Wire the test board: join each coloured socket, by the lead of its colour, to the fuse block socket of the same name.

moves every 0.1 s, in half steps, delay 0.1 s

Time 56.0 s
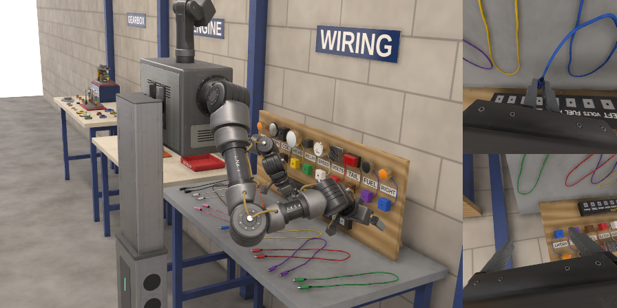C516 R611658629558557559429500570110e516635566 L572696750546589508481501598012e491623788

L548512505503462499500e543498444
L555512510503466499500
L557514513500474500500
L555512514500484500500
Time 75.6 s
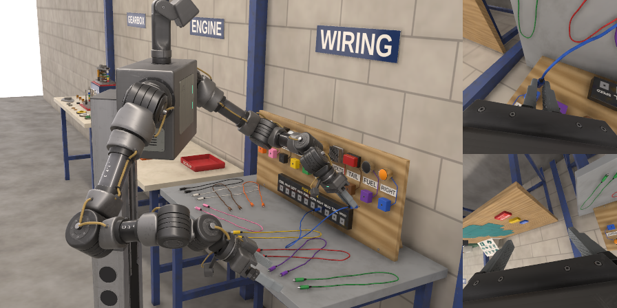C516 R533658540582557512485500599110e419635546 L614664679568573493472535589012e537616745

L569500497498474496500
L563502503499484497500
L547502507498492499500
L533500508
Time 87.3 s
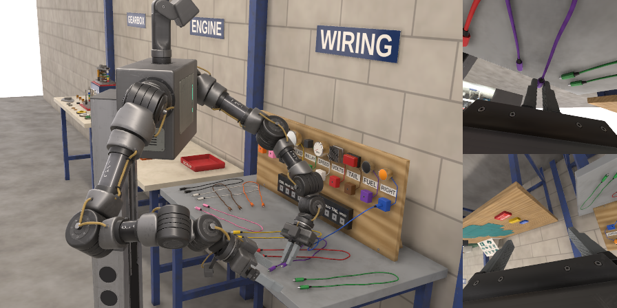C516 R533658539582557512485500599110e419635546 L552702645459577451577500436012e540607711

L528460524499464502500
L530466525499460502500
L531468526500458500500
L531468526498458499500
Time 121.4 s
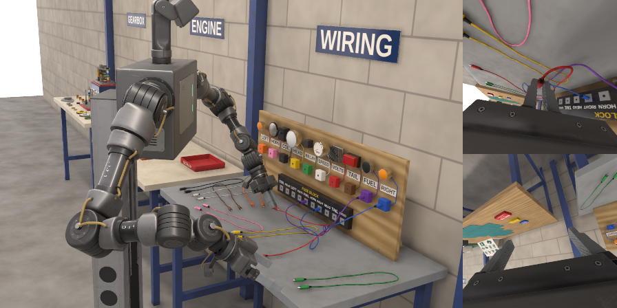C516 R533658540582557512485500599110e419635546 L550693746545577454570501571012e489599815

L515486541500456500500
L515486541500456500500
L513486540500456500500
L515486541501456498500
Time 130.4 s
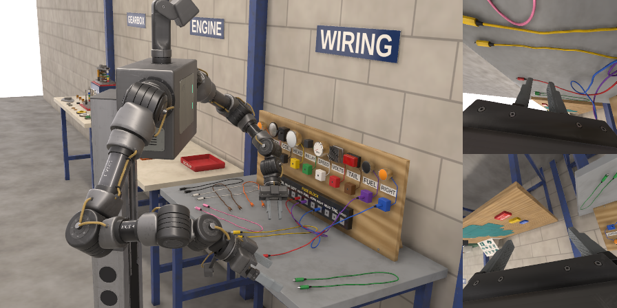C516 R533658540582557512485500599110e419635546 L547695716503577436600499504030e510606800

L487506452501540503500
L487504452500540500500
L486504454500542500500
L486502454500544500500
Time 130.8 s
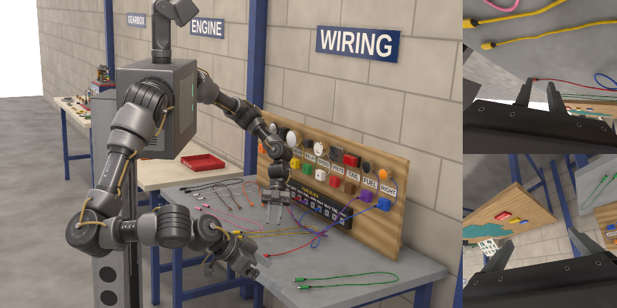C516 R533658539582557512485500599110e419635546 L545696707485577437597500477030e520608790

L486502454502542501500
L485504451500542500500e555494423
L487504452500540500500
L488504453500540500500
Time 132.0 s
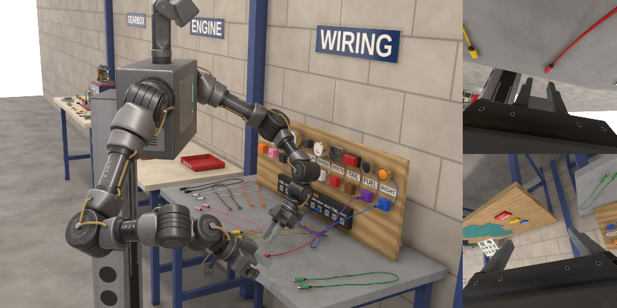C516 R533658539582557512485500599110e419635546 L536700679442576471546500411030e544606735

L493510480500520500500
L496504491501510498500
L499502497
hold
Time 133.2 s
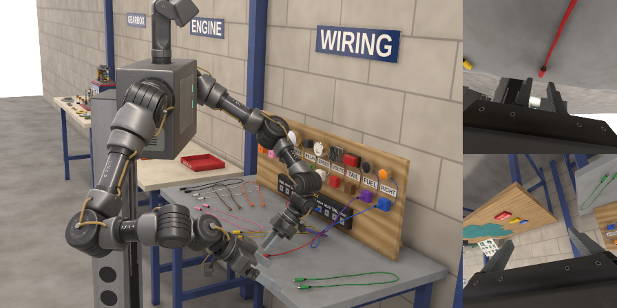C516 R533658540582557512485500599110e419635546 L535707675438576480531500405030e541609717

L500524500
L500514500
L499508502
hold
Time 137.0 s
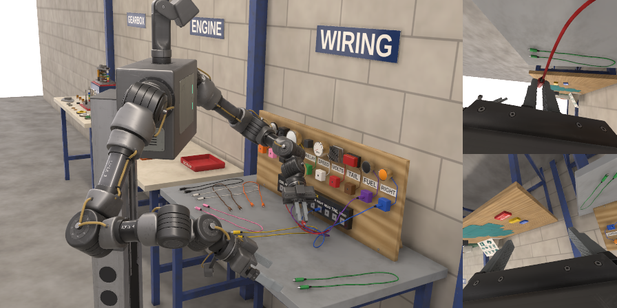C516 R533658540582557512485500599110e419635546 L568674666512563423599497514012e526618771

L546480532498458499500
L542482535500458500500
L544482540500456500500
L543484542500456500500
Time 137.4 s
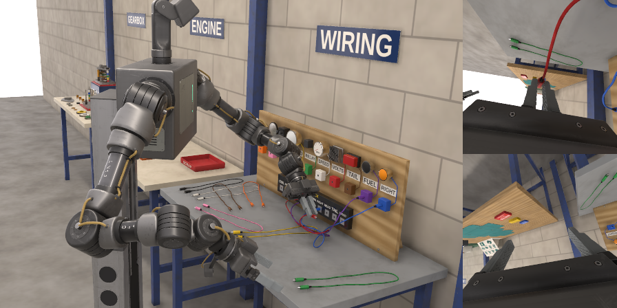C516 R533658539582557512485500599110e419635546 L577670672534562429591498541012e522620775

L541484545500458500500
L537486550502458501500
L534486553502458501500e492498514
L530488555502456501500
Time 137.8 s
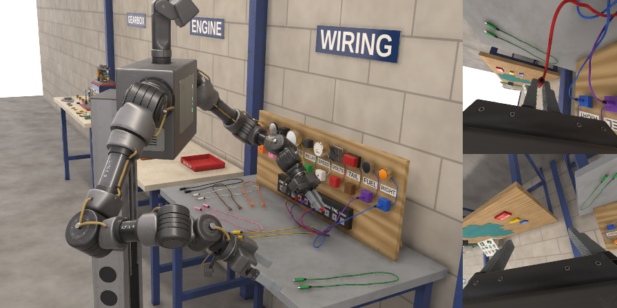C516 R533658539582557512485500599110e419635546 L585667681553562442575498566012e519621778

L529488557502456501500
L525490559503458502500
L521490562502458504500
L517492561502458504500
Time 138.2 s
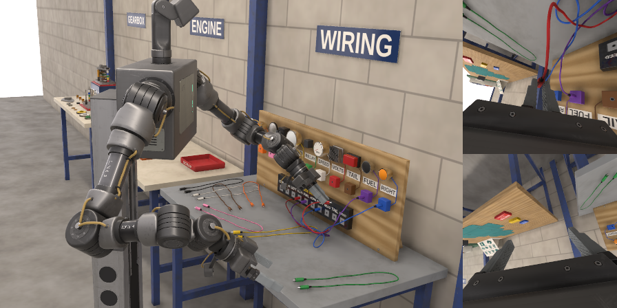C516 R533658540582557512485500599110e419635546 L591665692566564461553498585012e517621780

L511492560501458505500
L505494561501458505500e498504499
L502496562501458505500e496508495
L500496563501456505500e493516489
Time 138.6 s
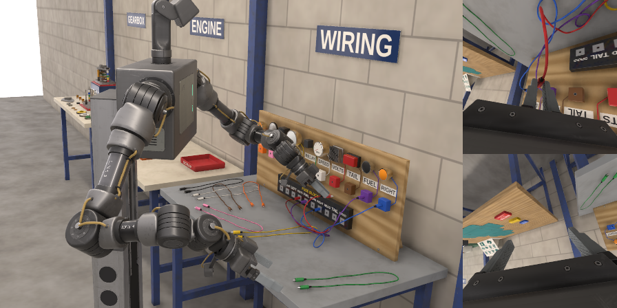C516 R533658540582557512485500599110e419635546 L594663704572567481527498596012e516622781

L497498563500456507500
L495498562500458507500
L494500561499458509500
L492500560499458509500
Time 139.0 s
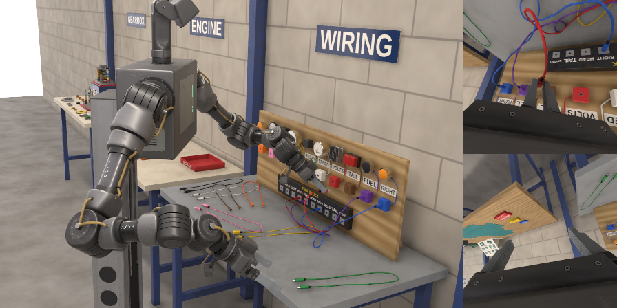C516 R533658539582557512485500599110e419635546 L593662717572570502498499600012e513627777

L489504561498456508500
L489506561498458508500
L496508558498462508500
L506508552498466508500
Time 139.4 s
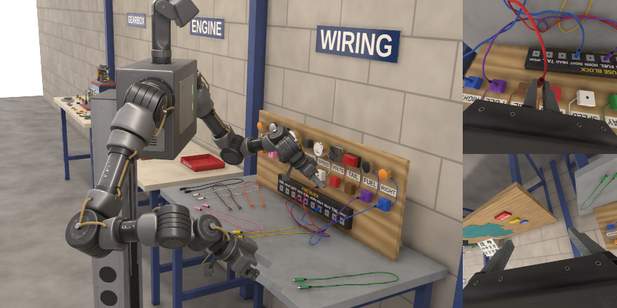C516 R533658539582557512485500599110e419635546 L592663729564574520470500595012e506640765

L522508546497474505500
L532508536498484503500
L534508521499492502500
L525506508
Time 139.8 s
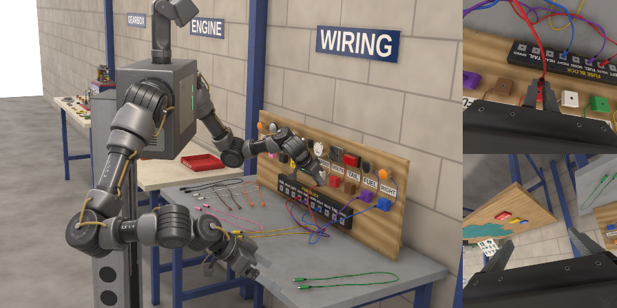C516 R533658539582557512485500599110e419635546 L595664738557577530453500588012e507640762

L513502501
L504500500
hold
hold
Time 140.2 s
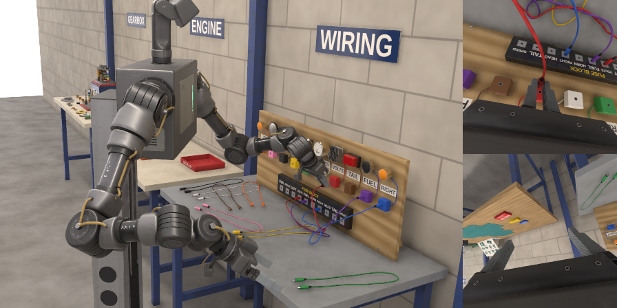C516 R533658540582557512485500599110e419635546 L598665739556577531452500588012e510637763

hold
L501498505
L506496510
L510492518501500498500
L514490520
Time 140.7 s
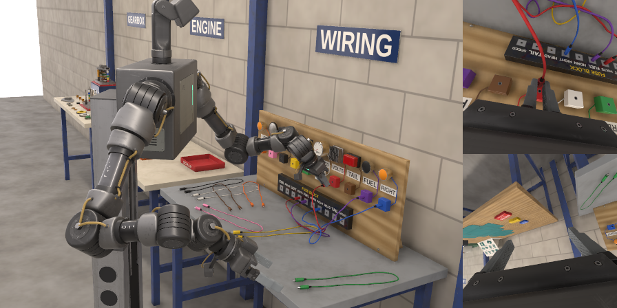C516 R533658539582557512485500599110e419635546 L599665740556577531452500588012e510637764

L516492519
L520496514
L521498512
L522498513e521476515
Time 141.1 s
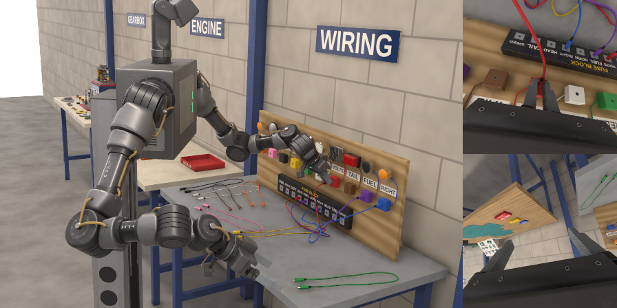C516 R533658540582557512485500599110e419635546 L602664743556577531452500588012e512635766

L526498515
L527498516
hold
hold
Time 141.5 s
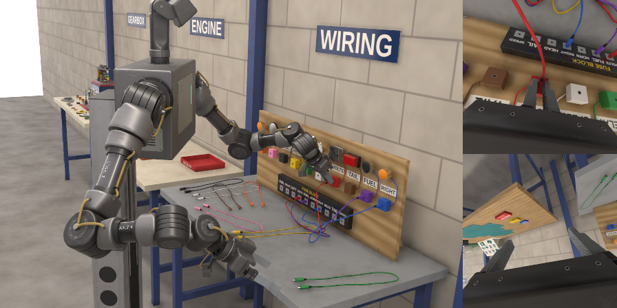C516 R532658539582556512485500599110e419635546 L604664744556577531452499588012e515633766

hold
L506498506
L499500502
L497500501
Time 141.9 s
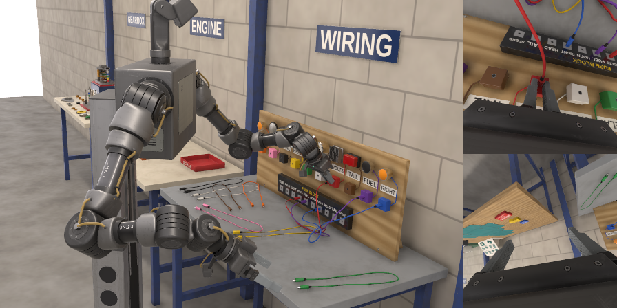C516 R532658539582556512485500599110e419635546 L604664744556577531452500588012e515633766

hold
L499500502501498498500
hold
hold
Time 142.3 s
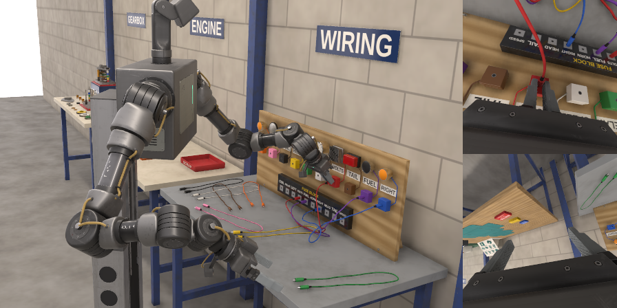C516 R533658539582557512485500599110e419635546 L604664744557576531452500588012e514633767

hold
L497500501500500500518
hold
hold
hold
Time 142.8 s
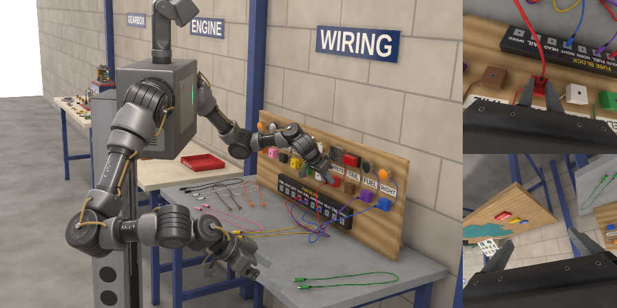C516 R533658540582557512485500599110e419635546 L603664744557576531452500588029e514633767

hold
hold
L501500498
Le489510498
Le480516498
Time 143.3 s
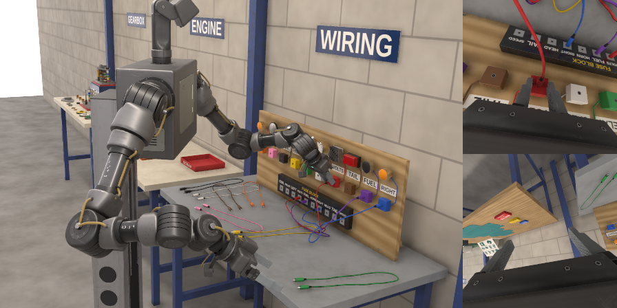C516 R533658540582557512485500599110e419635546 L604664744557576531452500588030e514633767

Le478518498
Le483512501
hold
Le487508502
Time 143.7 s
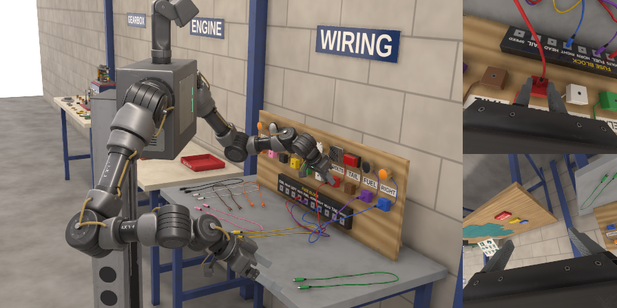C516 R533658539582557512485500599110e419635546 L603664744556576531452500588030e510636766

hold
Le487510499
L497496501
L492492498
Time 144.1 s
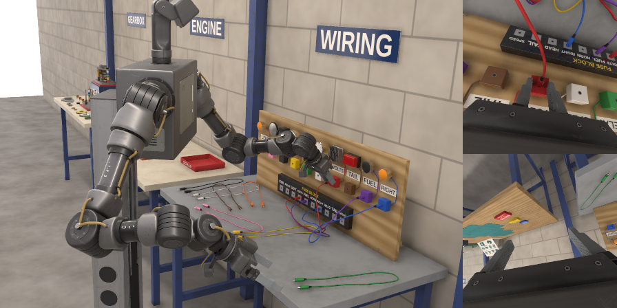C516 R533658540582557512485500599110e419635546 L604664744556576531452500588030e508637766

L482478491
L465466484
L443460482503504499500
L422458486505506499500e462510524
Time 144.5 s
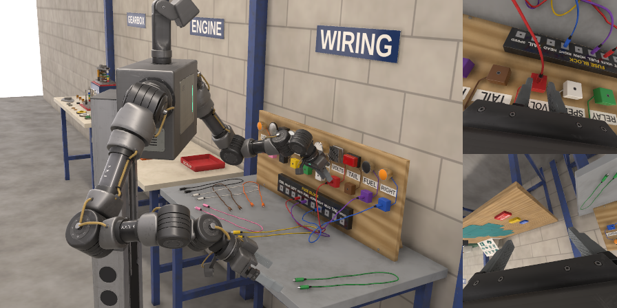C516 R533658540582557512485500599110e419635546 L599659742557576531452500588030e506639766

L407466500508512498500
L395478519512518496500
L396492538515526495500
L398500551516530493500e386490590
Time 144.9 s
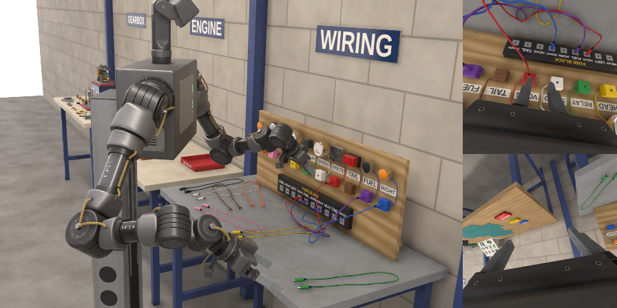C516 R533658539582557512485500599110e419635546 L580653743562573530460496592030e496641773

L406506556514534492500e375478593
L417512557513538494500e372456601
L432518555511540493500e393410620
L444524555509542493500e409388621
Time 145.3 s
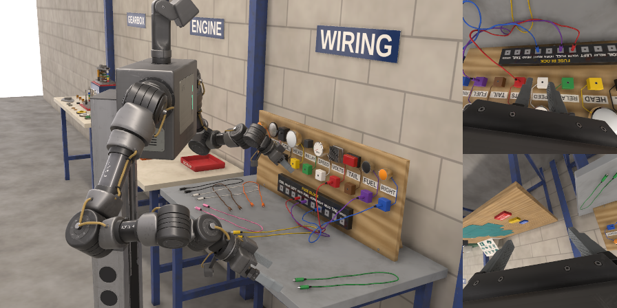C516 R533658540582556512485500599110e419635546 L563655753571567520483488598030e472637792

L455528552506542494500e422382603
L461534546502542497500e434390579
L465534542502544497500
L465538535501544498500
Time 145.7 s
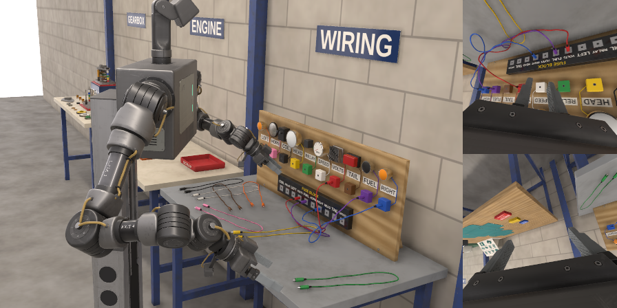C516 R533658540582557512485500599110e419635546 L554660763577564501511485598030e456615812

L462540529500544500500
L457544525499544502500
L453544523498542503500
L450548521498542503500
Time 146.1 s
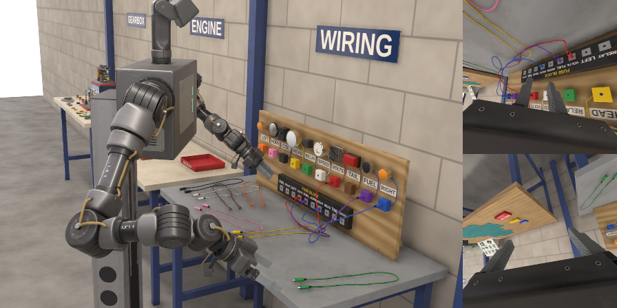C516 R533658539582557512485500599110e419635546 L546668769573564479540485590030e451597821

L450550521499542506500
L449552523500544507500
L451552524499542509500
L449554528501542510500
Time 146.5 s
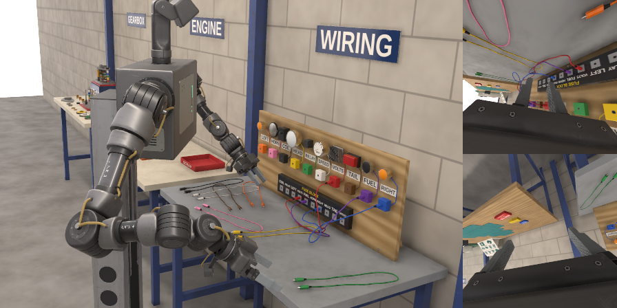C516 R533658539582557512485500599110e419635546 L536678774562567459564487575030e453588824

L449554530501542510500
L450554533503542511500
L450556537503542514500
L449558542503542514500
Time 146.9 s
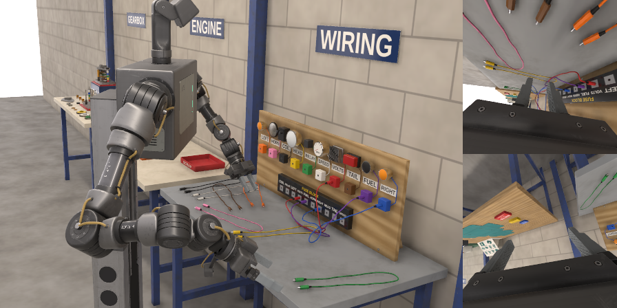C516 R533658540582557512485500599110e419635546 L526689780543571444584492554030e458587825

L453554544503538514500
L458550543504534512500
L468538534504526509500
L477528523503520507500
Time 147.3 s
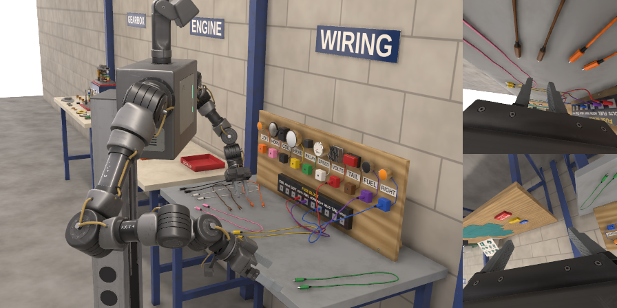C516 R533658540582557512485500599110e419635546 L517699788522575438595498531030e463593823

L486516512502512504500
hold
L499502502
hold
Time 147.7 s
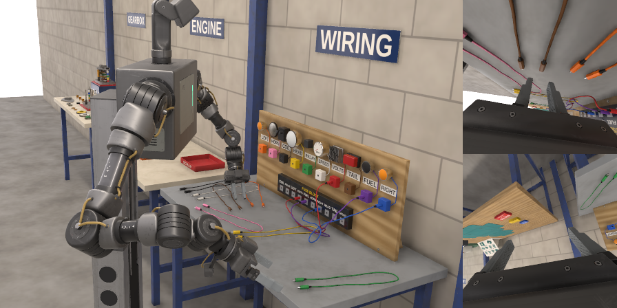C516 R533658540582557512485500599110e419635546 L515702791516576437597500524030e467596822

L500500500
hold
L500506500
L501514498502498501500
L501526498
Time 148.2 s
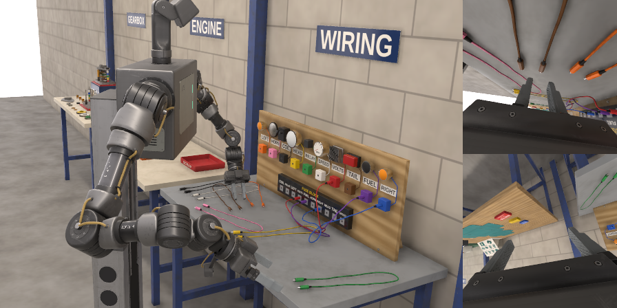C516 R533658540582557512485500599110e419635546 L515703791516576437597500524030e467597821

L501534498499496502500
L501536498499496502500
L501534498
L500524500
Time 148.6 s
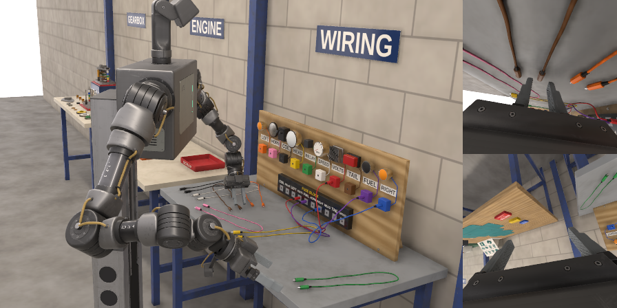C516 R533658540582557512485500599110e419635546 L515709790517576438596501527030e467603819

L500514500
L500506500
hold
hold
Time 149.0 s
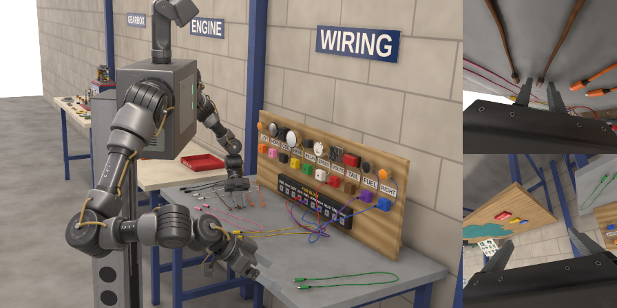C516 R533658540582557512485500599110e419635546 L515712790517577438596501527030e468606817

L500500500
hold
L500500500500500500470
hold
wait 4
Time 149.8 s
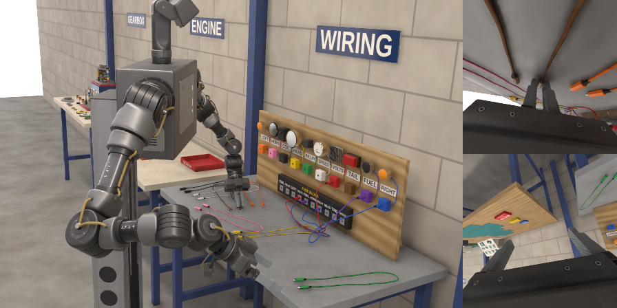C516 R533658540582557512485500599110e419635546 L515712790517577438596501527012e468606817

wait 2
L500490500
L501480498
L505464496500498500500
L511452486497494501500
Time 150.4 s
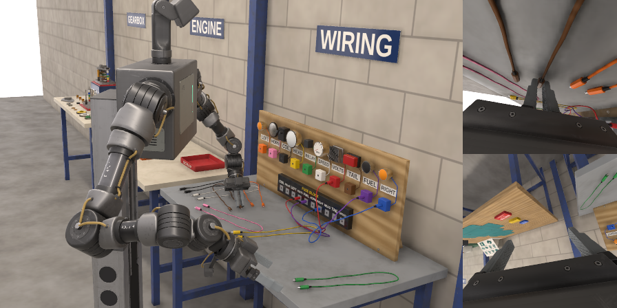C516 R533658540582557512485500599110e419635546 L516710790517577438596501527011e468604818

L525440470497488501500
L539436454495482501500
L555440435492476502500
L568446424490470501500
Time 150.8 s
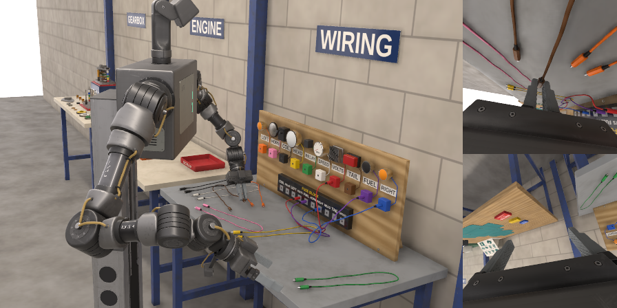C516 R533658540582557512485500599110e419635546 L520700785521576438594502534011e465596822

L576450420490466501500
L579450419490464501500
L579452422491464499500
L582452425492462498500
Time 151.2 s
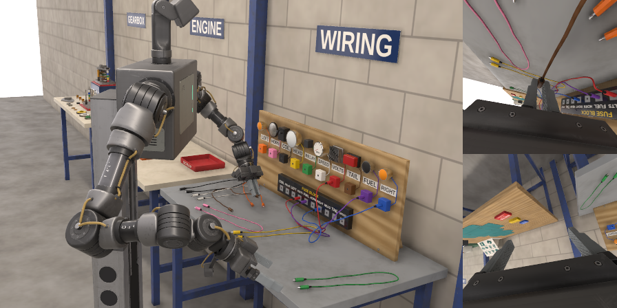C516 R533658540582557512485500599110e419635546 L534690770533572439584506553011e464597821

L583454428492460498500
L581456432494460499500
L578460435497460498500
L574462442498460499500
